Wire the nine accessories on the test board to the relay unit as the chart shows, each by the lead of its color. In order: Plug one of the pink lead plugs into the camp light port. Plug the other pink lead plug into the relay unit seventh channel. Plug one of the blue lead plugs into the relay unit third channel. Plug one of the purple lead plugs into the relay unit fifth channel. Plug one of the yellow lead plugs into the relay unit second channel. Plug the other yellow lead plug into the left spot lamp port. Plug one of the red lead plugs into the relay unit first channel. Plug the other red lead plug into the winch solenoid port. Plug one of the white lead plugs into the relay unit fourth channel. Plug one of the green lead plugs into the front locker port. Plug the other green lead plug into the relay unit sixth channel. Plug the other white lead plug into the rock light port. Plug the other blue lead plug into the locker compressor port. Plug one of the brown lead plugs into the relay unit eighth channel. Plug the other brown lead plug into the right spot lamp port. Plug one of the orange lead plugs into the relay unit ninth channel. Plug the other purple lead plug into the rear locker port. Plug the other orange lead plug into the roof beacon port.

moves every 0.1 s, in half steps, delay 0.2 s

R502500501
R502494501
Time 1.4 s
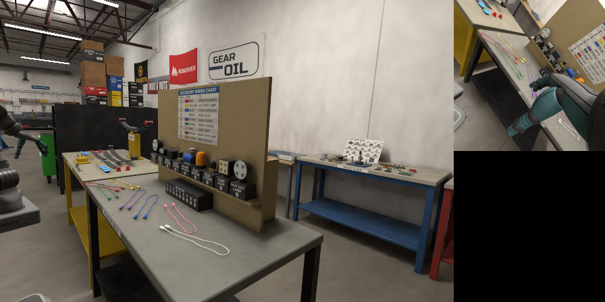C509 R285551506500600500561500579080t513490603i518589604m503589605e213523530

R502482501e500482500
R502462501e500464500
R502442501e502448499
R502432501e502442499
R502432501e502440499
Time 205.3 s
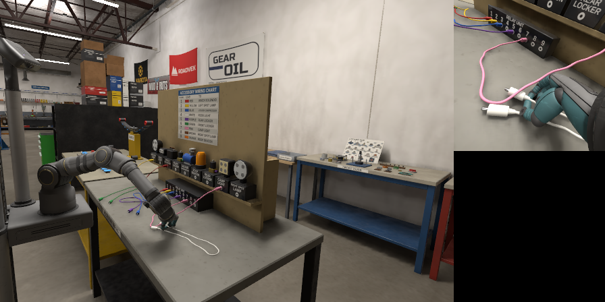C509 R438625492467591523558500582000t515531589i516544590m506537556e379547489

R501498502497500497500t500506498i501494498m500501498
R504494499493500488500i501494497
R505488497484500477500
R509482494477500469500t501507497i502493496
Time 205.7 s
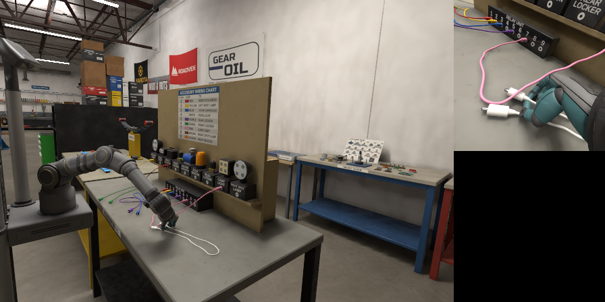C509 R438625492467592523558500582000t515531589i516544591m506537554e379547489

R511480493471500462500
R514478490468500457500
R517476487467500455500i501493497
R522474482465502455500
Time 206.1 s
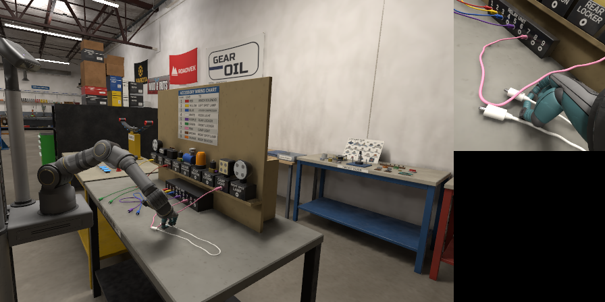C509 R440623491482598513558500582000t515531590i516543591m506538553e375537493

R527474478466502457500
R529470476468504459500i501493496
R529464476472504466500
R525448477481508474500t501508497
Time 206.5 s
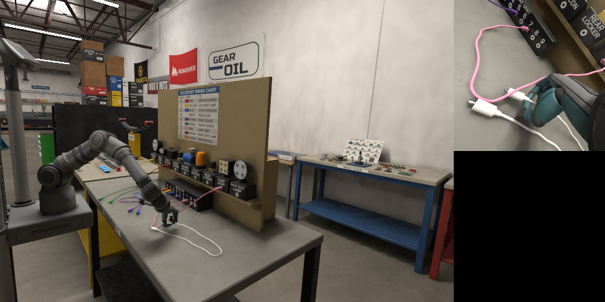C509 R444620489503600498558500581000t515531590i516543591m506538553e371531496

R523436479488510485500e475472515
R518426481494512491500
R515432486497510497500
R510450491t501509496
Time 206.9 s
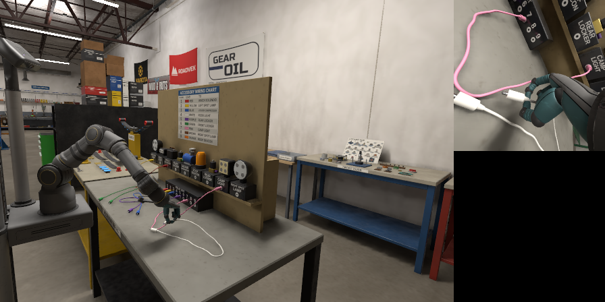C509 R448614485518597486561500579000t515531590i520542591m506538553e367525497

R505472495500504500500
Ri498493496
R502496499
Rt501510495i499492495
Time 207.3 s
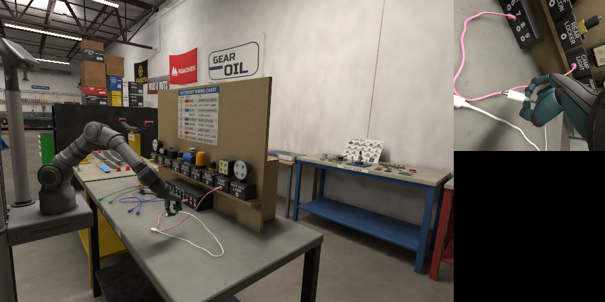C509 R450605483519597484564500577000t515531590i520543591m506538553e364523498

hold
hold
R504506501506504507500
R508514500514508513500
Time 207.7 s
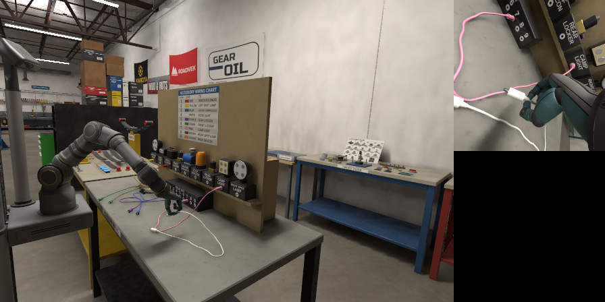C509 R450605483519597484564500577000t515531590i516543591m506538553e364523498

R512524499522514521500i502491495
R514532496528516526500
R515536496531518529500
R517538495532518529500t501508496i502493496
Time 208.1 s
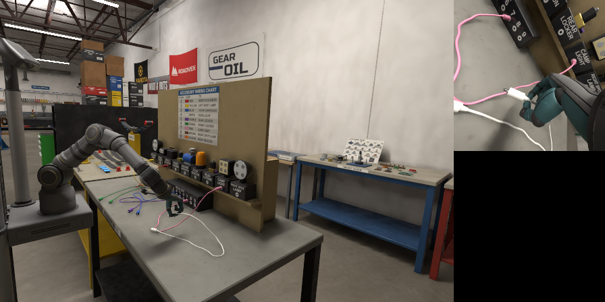C509 R451607483512599490567499574000t515531590i516543591m506538553e366525498

R518540497533518531500
R518540497533518531500
R516542498532518529500
R514544496532516527500
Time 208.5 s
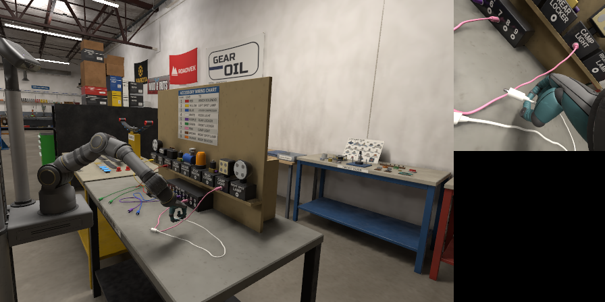C509 R453612483496600506574499567000t515531590i516543591m506538553e373534494

R512544497529514523500
R508546500526512520500
R506544500523510517500
R506540500520508513500t501508497
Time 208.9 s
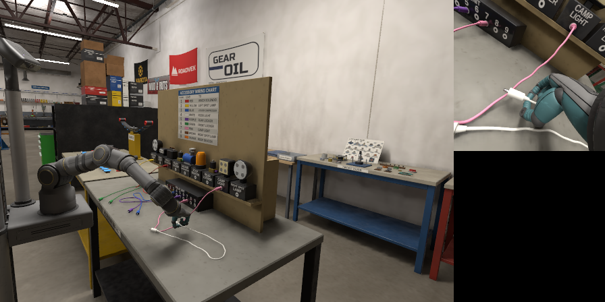C509 R455619483483596522579500561000t515531590i516543591m506538553e378546488

R504528501515506508500t500504498i500498498m500500502
Rt500496501i499508500m500499503
Rt499490501i498514500m500499508
Rt499489502i498515501m500499505
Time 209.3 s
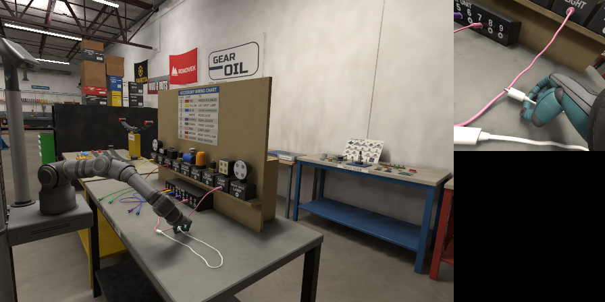C509 R455624483477592532582500558000t515531590i516544591m506537554e380555483

Ri499509500m500500505
Rt500497499m500500503
hold
hold
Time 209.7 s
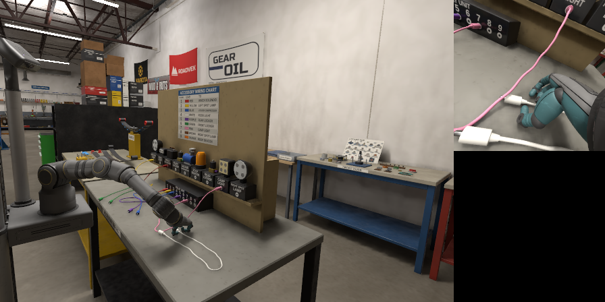C509 R455625483477591533582500557014t514521592i514558591m506536560e380557483

hold
R497498503500490500500
R491498505500478500500
R488500507501466502500
R484500510501460502500
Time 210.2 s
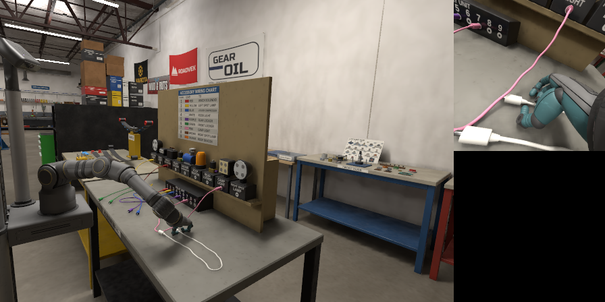C509 R455625483477592533582500557014t514521590i514558591m506536562e380557483

R484500510500462500500
R482500511500466500500
R483500513
R479502516500486500500
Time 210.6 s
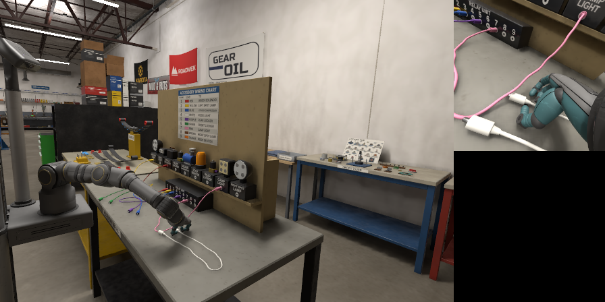C509 R453625484471591529570500571014t514521590i514558591m506536562e380565480

R481502515
hold
hold
Rt500502500i500498500
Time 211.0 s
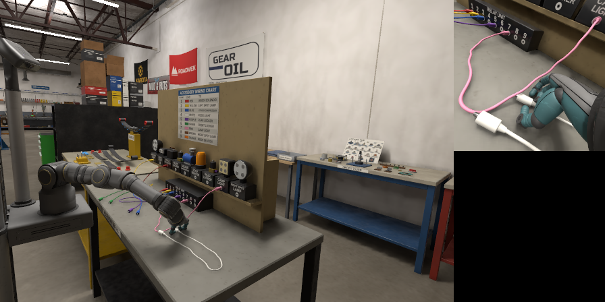C509 R451625486469591526563500578014t514521590i514558591m506536562e381565480

R498498501t500505500i500496500
hold
Ri500496500
Ri500496500
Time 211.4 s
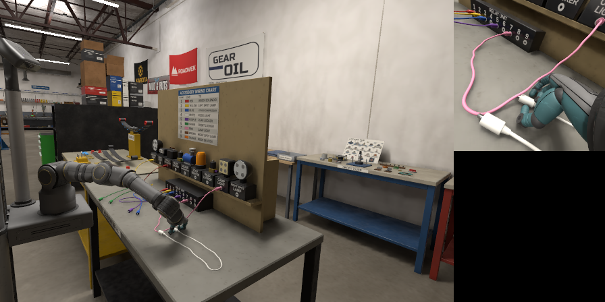C509 R450625486469591525563500578012t514522590i514557591m506536562e381563481

Rt500501500i500496500
Rt500502500i500496500
Ri501496500
Rt500501499i500498499
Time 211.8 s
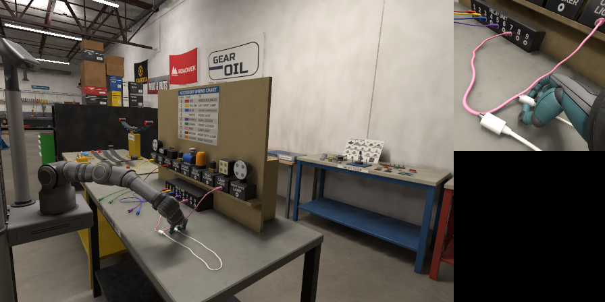C509 R450625486469591525562500578006t514526590i515552591m506536562e381562482

Rt501507497i501492496m500500499
Rt502513494i502487493m500500497
Rt502515493i503486492
Rm500500497
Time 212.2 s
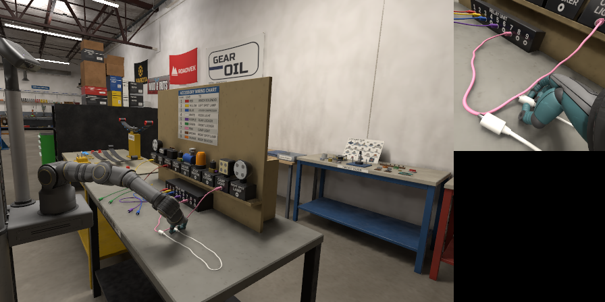C509 R450625486469591525562500578004t514526590i515550591m506536562e381562481

Rt503515492i499487492m500500497
Rt503515492i502486492
Ri503486492m500500497
hold
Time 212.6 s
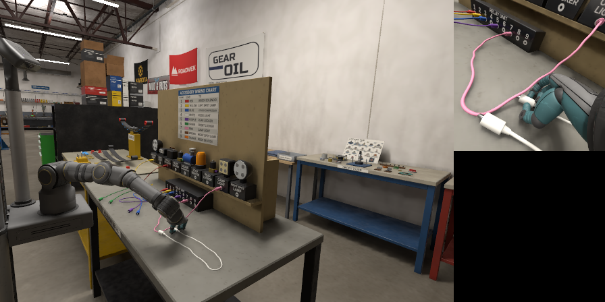C509 R450625486469591525563500578002t514527590i515549591m506536558e381562482

R504496499497502497500
R507492496491502488500t502516492i503486491m500500498
R511484493482502480500
R514480490476504473500
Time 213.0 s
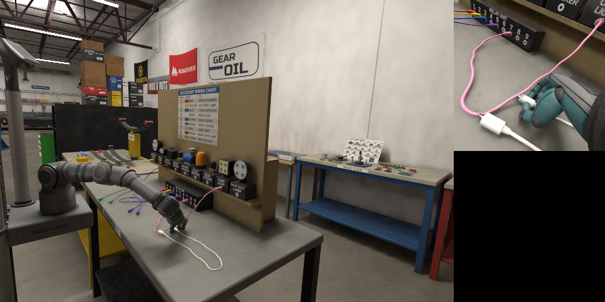C509 R450625486469592525563500578002t514527590i515549591m506536555e381562482

R513468488474504472500e489418544
R513456486474506474500m500501499
R511440487477506475500
R511426489480508479500
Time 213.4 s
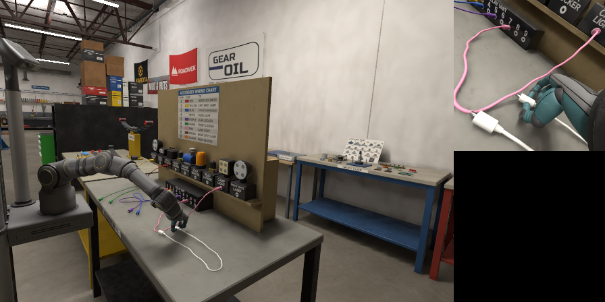C509 R453621484483598514564500577002t515528590i516549591m506537553e379550488

R510420489483508482500
R510422491486508485500
R506438492489506489500
R505460497
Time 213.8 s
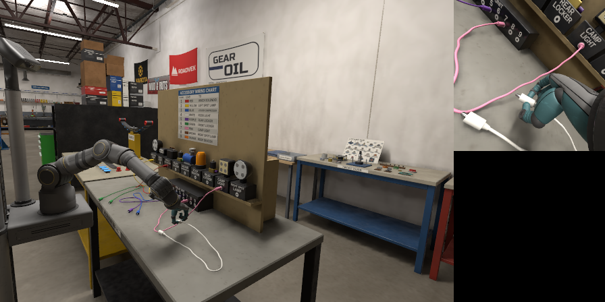C509 R454612482493600506567500574003t515528590i516549591m506537553e377541491

hold
R502492499
hold
hold
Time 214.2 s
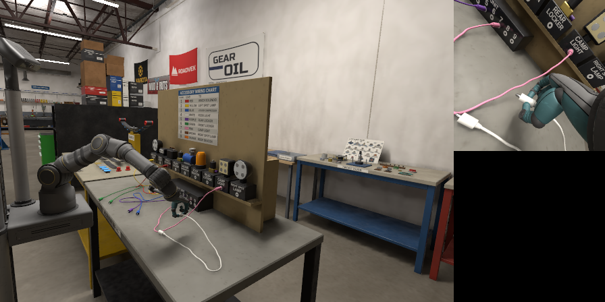C509 R455606482498600502569500573003t515528590i516549591m506537553e374536493

R495478520505508511500
R489456542508516523500
R479434570511528532500
R470426591512538538500t502516491i503485490
R460442604509550535500
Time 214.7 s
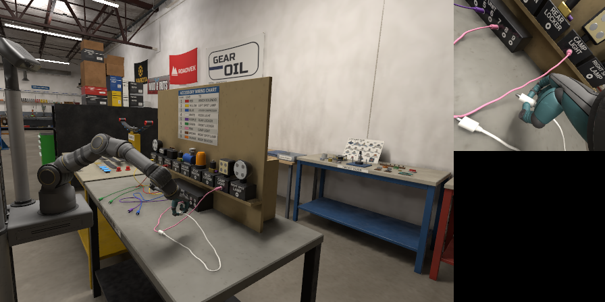C509 R455604483494600504571502571003t515528590i516549591m506537553e374535494

R451462612507558527500
R442486617501562520500e424430589
R438502618500566515500
R435512619497566511500
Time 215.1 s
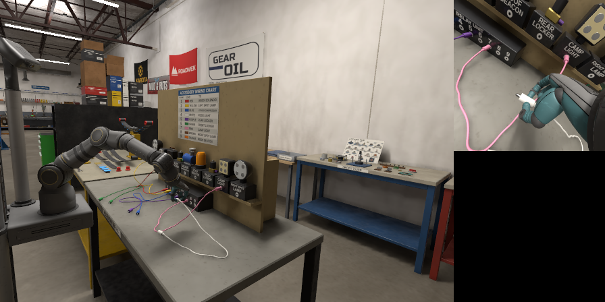C509 R449594497478597512583512554003t515528590i515549591m506537553e368527502

R434516617496568509500
R433520615496566507500
R435522615498568507500
R437524612499568502500
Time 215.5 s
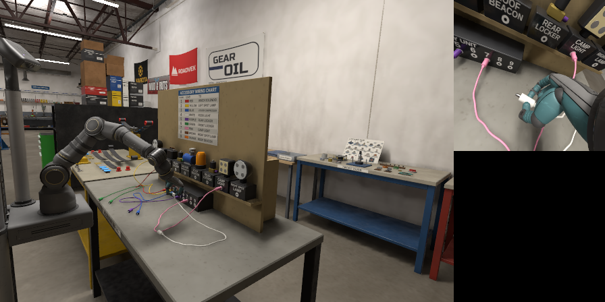C509 R439595515477595519595519523002t515528590i515549591m506537553e355518515

R437526612499568498500e415498579
R436530610502566493500e412512590
R438532608503566489500
R439534603504566484500
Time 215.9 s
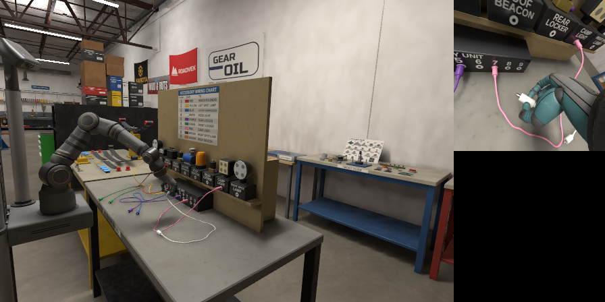C509 R430599532482595525597521489002t515528590i515549591m506537553e342514524

R440536601506566482500
R440536599506564478500
R441538598506564478500
R448546601506562478500
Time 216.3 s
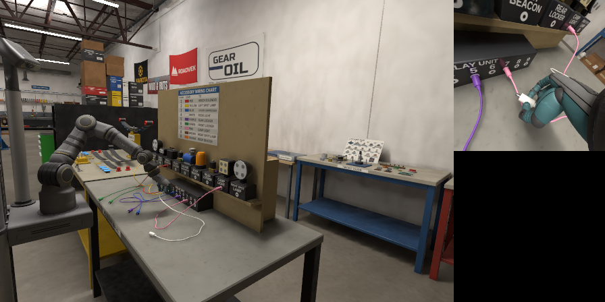C509 R421604547497595530589516457002t515528590i515549591m506537553e328520540

R462556599507558480500
R483562583504542484500
R502562562503528489500
R509548535
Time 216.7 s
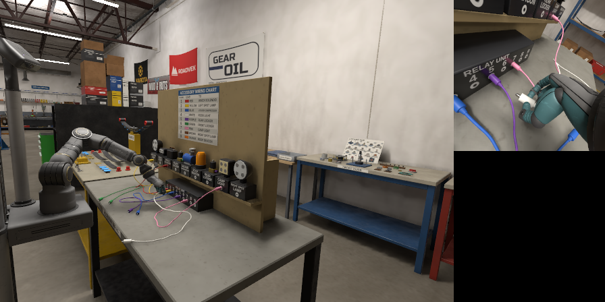C509 R413611562517594530572509432002t515528590i515549591m506537553e311538555

hold
hold
R502504501
hold
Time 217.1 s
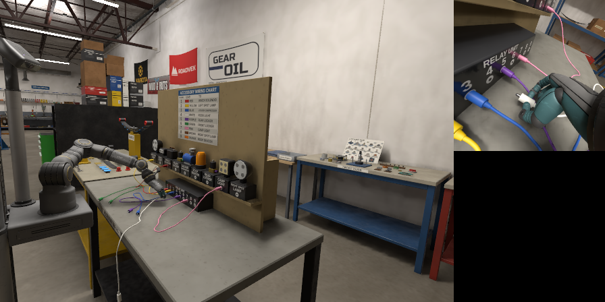C509 R414618570525592529564506423002t515528590i515549592m506537553e310550560

hold
hold
hold
hold
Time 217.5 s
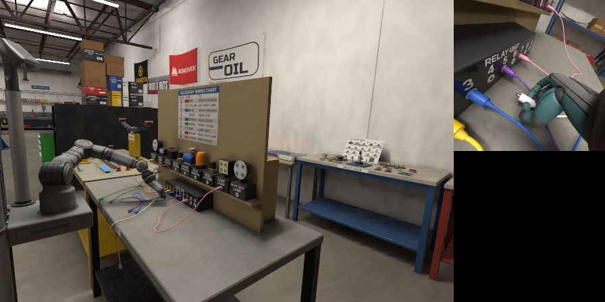C509 R414619570526592529564506423002t515528590i515549592m506537553e310551560

hold
hold
hold
hold
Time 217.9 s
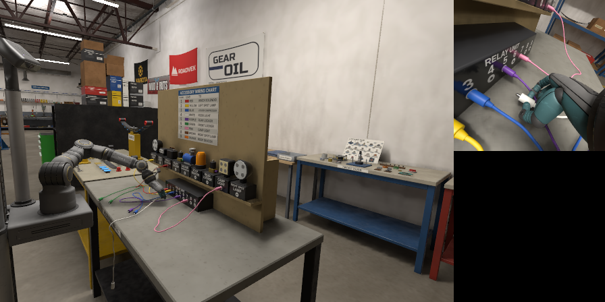C509 R414619570526592529564506423002t515528590i515549592m506537553e310551560

hold
hold
hold
hold
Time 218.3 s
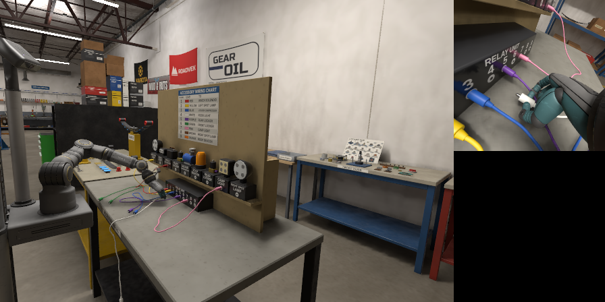C509 R414619570526592529564506423002t515528590i515549592m506537553e310551560

hold
hold
hold
hold
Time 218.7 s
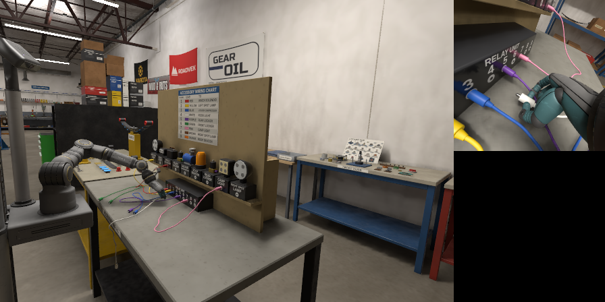C509 R414619570526592529564506423002t515528590i515549592m506537553e310551560

hold
hold
R522500513
R540500527
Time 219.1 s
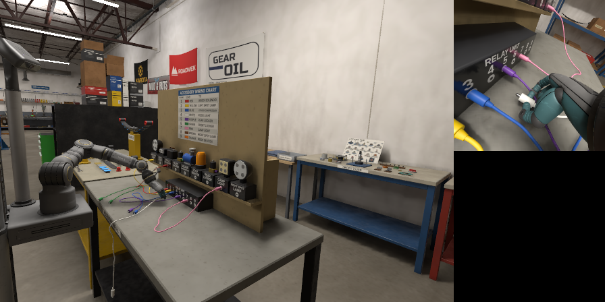C509 R414619570526592529564506423002t515528590i515549592m506537553e310551560

R551500536
R551500536
R543500530
R536498526
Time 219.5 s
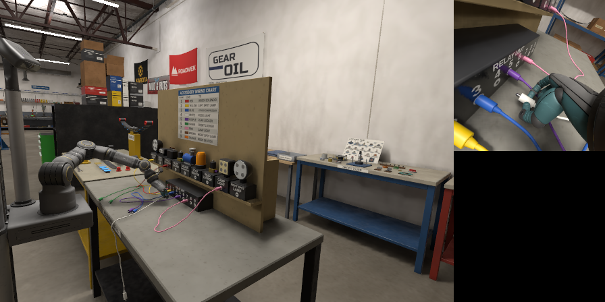C509 R418619573525592529564506423002t515528590i515549592m506537553e314553561

R528500521
R523498517
R519500516
R516500512
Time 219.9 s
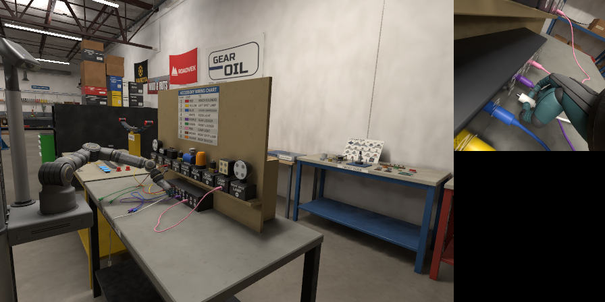C509 R423619577525592529564506423002t515528590i515549592m506537553e320555562

R516500512
R514500513
R514500515
R514500515
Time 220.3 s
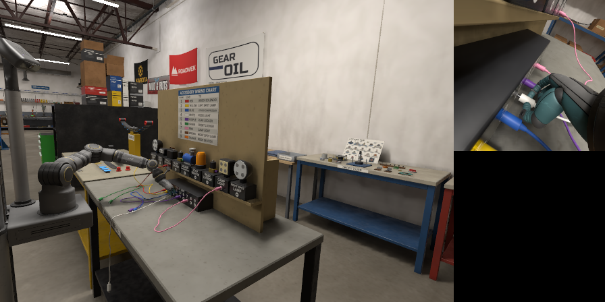C509 R425619579525592529564507423002t514528590i515549592m506537553e322556562

R514500515
R514500515
R512502513
hold
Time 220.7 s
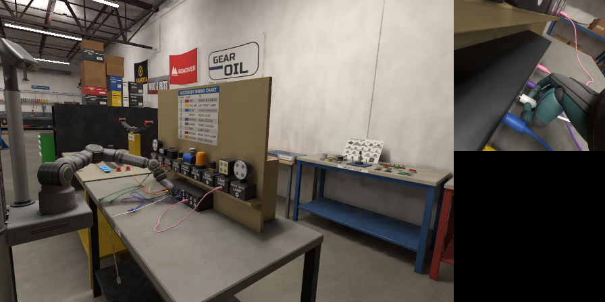C509 R427619580526592529563506423002t513528590i515549592m506537553e324557562

hold
hold
hold
hold
